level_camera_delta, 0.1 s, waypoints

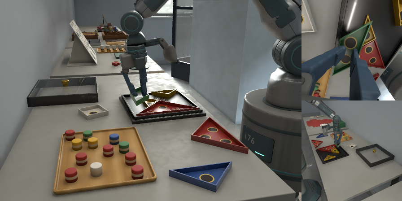R -32 312 969, 11 99 2, 96 -11 25, 18. Base. Camera 394, 0 33 94, 100 0 0

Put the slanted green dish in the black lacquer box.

R495505515502499500504 B500501500
